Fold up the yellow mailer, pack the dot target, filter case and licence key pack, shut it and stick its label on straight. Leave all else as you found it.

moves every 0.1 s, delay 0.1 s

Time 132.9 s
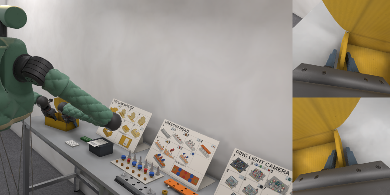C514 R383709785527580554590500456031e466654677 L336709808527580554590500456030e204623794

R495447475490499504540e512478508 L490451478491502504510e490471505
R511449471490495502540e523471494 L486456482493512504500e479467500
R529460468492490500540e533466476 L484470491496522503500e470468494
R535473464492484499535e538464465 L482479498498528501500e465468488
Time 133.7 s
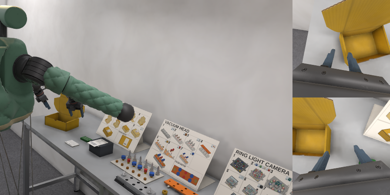C514 R393681760512591539599493485078e486631661 L325684802540587530559500419040e182599788

R506501447487471497500 L486489503500530500500
R506502449487472497500 L487490503500530500500
R506501450487473498500 L488491504500531500500
R506502448487473498500 L489492503500531500500
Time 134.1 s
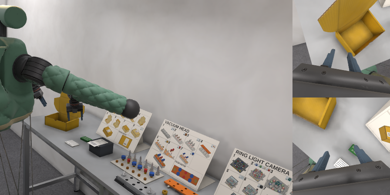C514 R395682738503597525596490527078e493621648 L319680804549587510520500402040e174590784

R507502447487472497500e510481479 L489493504500530500500
R507508449488473497500e507485482 L488493504500531500500
R506516457489477498500 L488492504500532500500
R504532471492485499500 L491494502500524500500
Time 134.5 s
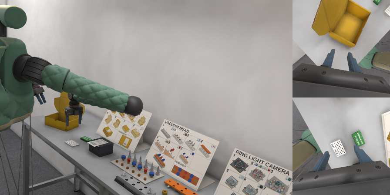C514 R397683717500600508577495563078e496614637 L314677806549586488476500403040e172586783

R503545486496493499500 L496497500500511500500
R501541494499497499500 L499499499
R500521497
R500503498500500500500
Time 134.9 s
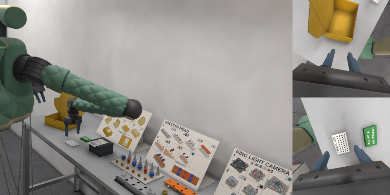C514 R398699710500600500567500574078e495619634 L312676807545586478456500410040e173586783

hold
hold
hold
R500516500500499500500
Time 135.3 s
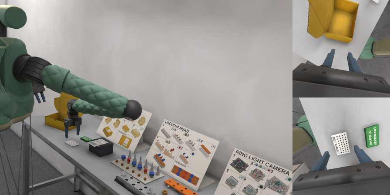C514 R398700709500600500567500574078e495619634 L312676807545586478456500410040e173586783

R499531501e495513507
R499535500e496513506
R500529499
R500517498
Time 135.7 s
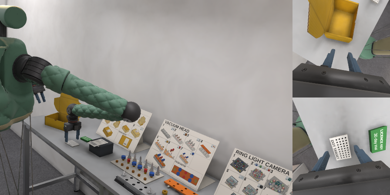C514 R397710710500600500566500575078e494623636 L312676807545586478456500410040e173586783

R500506498
hold
R500499499501500500475
hold
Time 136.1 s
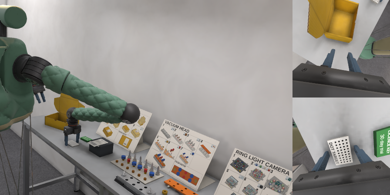C514 R397714710500600500567500575078e493625636 L312676807545586478456500410040e173586783

hold
hold
hold
hold
hold
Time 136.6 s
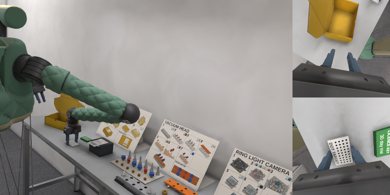C514 R397714710500600500567499575058e493625636 L312676807545586478456500410040e173586783

hold
R500479499500501500500
R500457499500504500500
R500442499500509501500
R500442502500513501500e506478504
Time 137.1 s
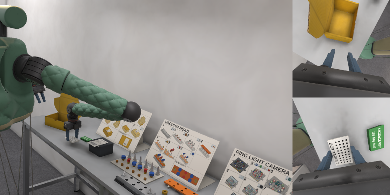C514 R397703710500600501569499572058e494622635 L312676807545586478456500410040e173586783

R499449512500518500500
R498462525499521500500
R497478541499525500500
R496490553500528500500
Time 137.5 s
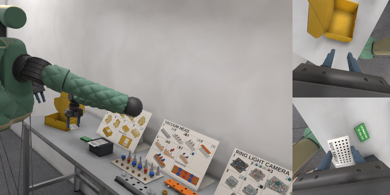C514 R397685717500600500586500551058e496616638 L311676807545586478456500410040e173586783

R495497557500529500500
R494498559501530500500e483513547
R494498559501530500500e482512546
R494498559501531500500e480513545
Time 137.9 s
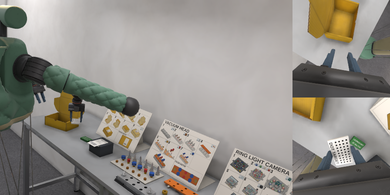C514 R396684742500600500600500510058e491621656 L312676807545586478456500410040e173586783

R494498558501529500500e478514544
R491499556501527500500e475514544
R480500550501522500500e471515546
R468502544501516500500e467514549
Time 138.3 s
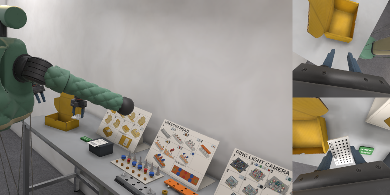C514 R393684767500600500595500469058e483626674 L311676807545586478456500410040e172586783

R456502538501509499500
R451503532501505500500
R454509526501503500500
R463517520
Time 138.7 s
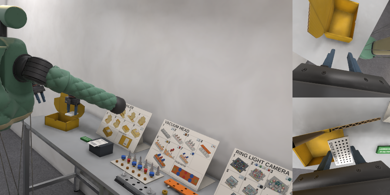C514 R375686783500600500590500457058e469632695 L311676807545586478456500410040e172586783

R478530512501501500500
R490541504e483519505
R498545499e488517500
R501542499
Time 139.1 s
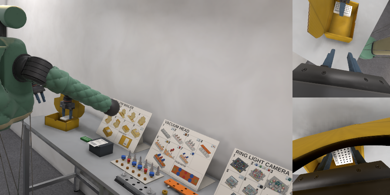C514 R367700788500600500590500455058e460639702 L311676807545586478456500410040e173586783

R501534498
R500524499500500500512
R500513498
hold
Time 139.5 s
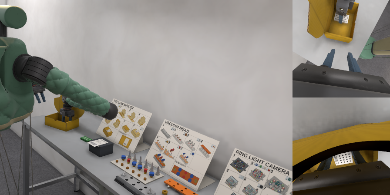C514 R367713788500600500590500456058e457645700 L311676807545586478456500410040e173586783

hold
R500498499
hold
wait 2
R500472498
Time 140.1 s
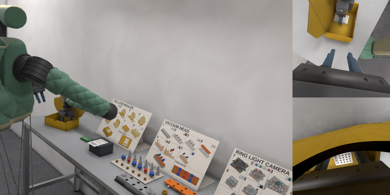C514 R367714788500600500590500456070e457646700 L311676807545586478456500410040e173586783

R501445496e508479509
R505434494e513472508
R513444488
R530458479
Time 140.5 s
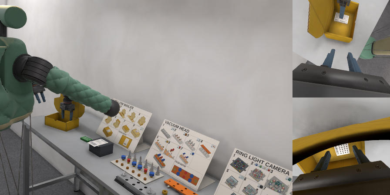C514 R367697787500600500590500456070e460639701 L311676807545586478456500410040e173586783

R546475470500501500500
R556484464500502500500e539485456
R556486462e537483453
R554489459499501500500e535484449
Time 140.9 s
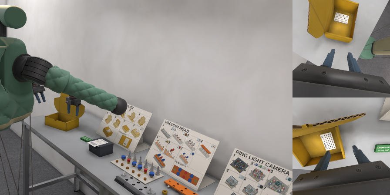C514 R383684776500600501589500454070e474631688 L312676807545586478456500410040e173586783

R551493455499502500500e532486445
R547497452e529487443
R547498450500502500500e527484439
R547500449e524482437
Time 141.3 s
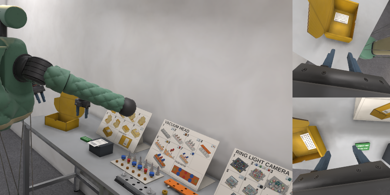C514 R404681758500600501588500453070e488624663 L311676807545586478456500410040e172586783

R548500449e521479435
R546500450499501500500e517478437
R547499449499502500500e514474435
R545500450500502500500e510473435
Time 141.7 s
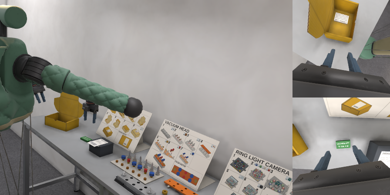C514 R423681737500600501587500451070e496615634 L312676807545586478456500410040e173586783

R547500449500502500500e506470434
R546499451e502468438
R546499450499502500500
R546499450
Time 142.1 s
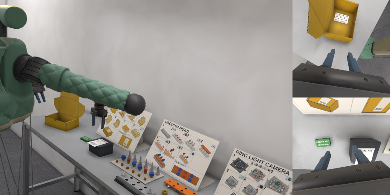C514 R441682716500600501586501449070e498602605 L312676807545586478456500410040e173586783

R546500449500502500500
R545499451
R545499450500501500500
R545499451500502499500
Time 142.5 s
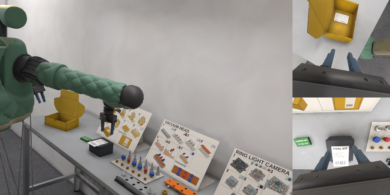C514 R460682694500600501585501447070e494585579 L312676807545586478456500410040e173586783

R545499451
R544499451e482470464
R545499450499501500500e481473465
R544499451500502500500 Le505499504
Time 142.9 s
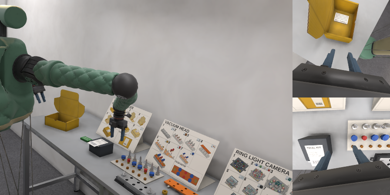C514 R478682673500600500584500445070e485569560 L312676807545586478456500410040e173586784

R544499451500502500500
R546499450500502500500
R545499451e484484480
R544498451500502499500
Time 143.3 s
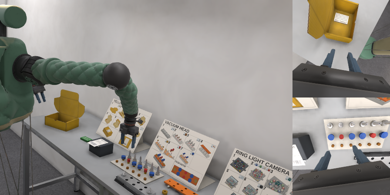C514 R497682652500600501582501443070e476557549 L312676807545586478456500410040e173585784

R545498450
R545499449500502500500
R544499451e491494490
R545499451499501500500e494498493
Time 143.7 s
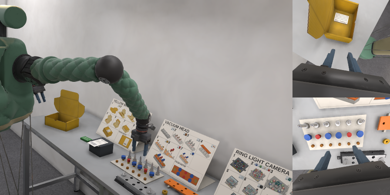C514 R515683631500600501581501441070e469550542 L312676807545586478456500410040e173585784

R546498451499502499500e495499494
R544498451e497501496
R544498450500502499500e498504496
R544498450e500506498
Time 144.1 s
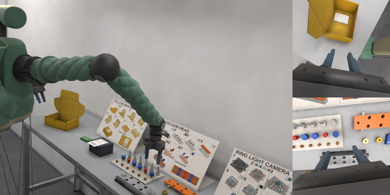C514 R534683610499600500580501440070e466548538 L312676807545586478456500410040e173585784

R545499450500502499500e502508500
R546499450e505513502
R546499450
R545499450500501500500
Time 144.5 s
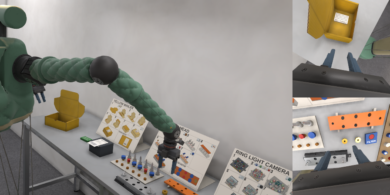C514 R552683589500600501578501438070e466551537 L312676807545586478456500410040e173585784

R544500451499502500500
R538507457499502499500
R530519466
R519536479500501499500
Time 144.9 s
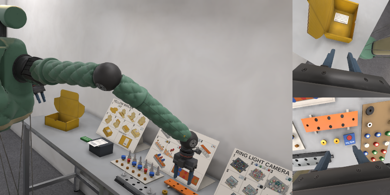C514 R570685568499600500577501436070e470558539 L312676807545586478456500410040e173585784

R508547491
R501533499
hold
hold
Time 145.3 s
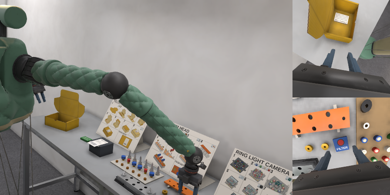C514 R575701562499600501577501436070e477567547 L312676807545587478456500410040e173585784

R497497499
hold
hold
R499500501
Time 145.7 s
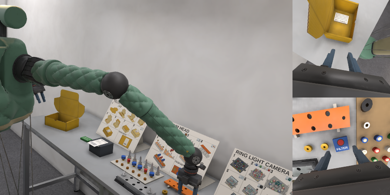C514 R575700562500600500577500436070e476567547 L312676807545586478456500410040e173585783

L499499500
R498498501 L498499500
R498497500
hold
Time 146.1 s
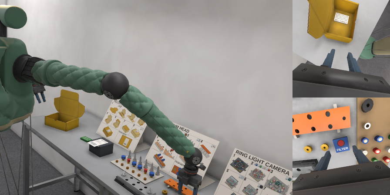C514 R575701563500600500577500436070e477567547 L312676807545587478456500410040e173585784

hold
R500513500500499500500
R501528501
R501533502
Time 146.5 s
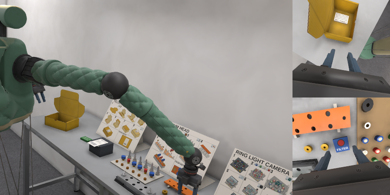C514 R575703562500600500577500436070e477568548 L311676807545586478456500410040e173585784

R500527500
R499513499
R498503499
hold
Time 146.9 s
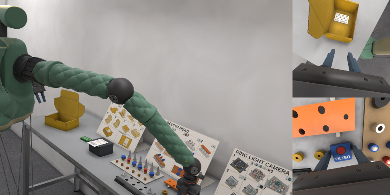C514 R576715563499600500577501436070e482574555 L312676807545587478456500410040e173585784

R498497500500500499481
hold
hold
hold
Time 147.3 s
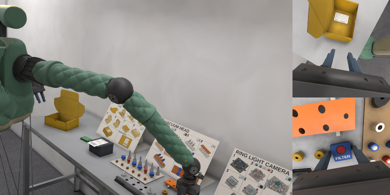C514 R575714563501600500577500436068e482574554 L311676807545586478456500410040e173585783

hold
hold
hold
hold
R499477499
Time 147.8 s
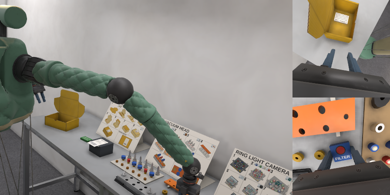C514 R576714563500600500577500436055e482574554 L312676807545586478456500410040e173585784

R498455499500499500500
R497438499500498500500
R494437503
R486448512500498501500e483481479
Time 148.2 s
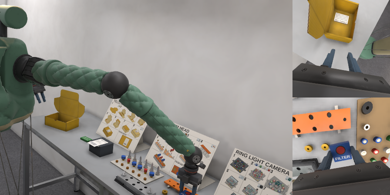C514 R575696563501600500578499438055e476566546 L312676807545586478456500410040e173585783

R477463523500498501500e485484483
R467481537500498500500e489485489
R459492545501498500500e493483495
R454498549e495487497
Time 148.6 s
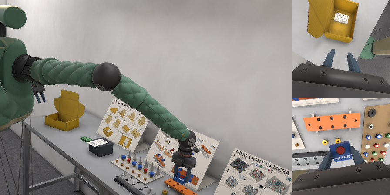C514 R565684575501600499580499440055e468557538 L312676807545586478456500410040e173586784

R452498548501499501500
R451498548500499501500
R451498549500498500500
R452499550
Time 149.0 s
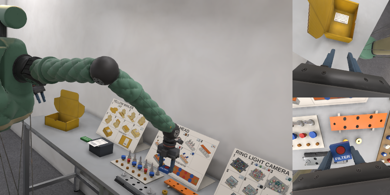C514 R547683595500600500581500441055e466551537 L312676807545586478456500410040e173585784

R452499549e505501506
R452499549501499501500
R452499549501498501500
R453498549
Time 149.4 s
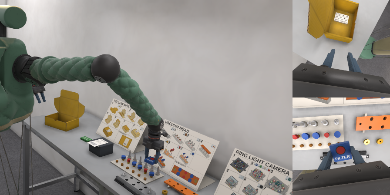C514 R528683617500600500582500443055e467549538 L312676807545586478456500410040e173586784

R453499549500498500500e513511513
R454498548e514516513
R452498549
R453498548500499501500
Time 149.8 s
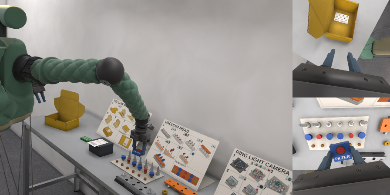C514 R510683638501600500583499445055e471552543 L312676807545586478456500410040e173586784

R452499548500498501500
R452498549
R453498549501499500500
R453499548501499500500
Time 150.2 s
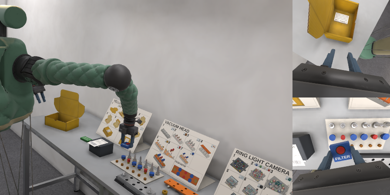C514 R491683659500600500584500446055e479560551 L312676807545586478456500410040e173585784

R453499548500498500500
R452499548
R454498548500499500500
R452498549501499500500
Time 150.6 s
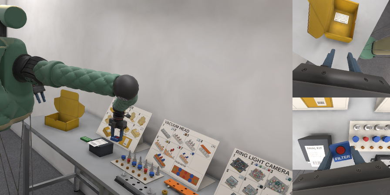C514 R473684680500600500585500448055e488573565 L312676807545586478456500410040e173585784

R453498548501498500500
R452498548e515542559
R453499548500499500500
R454498548500499500500
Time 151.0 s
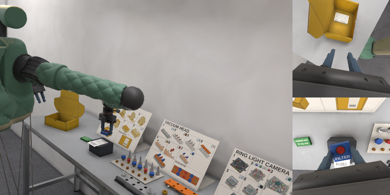C514 R454684701500600500586500449055e495589585 L312676807545586478456500410040e173585784

R452499548500498500500
R453498548
R453498548500499500500
R454499547500499500500e492533573
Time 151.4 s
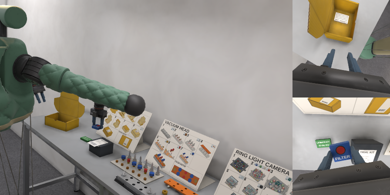C514 R436683722500600500587500451055e498605611 L312676807545586478456500410040e173585783

R452499548501498500500e488530575
R454499548e484526573
R454498547
R453498548500499500500
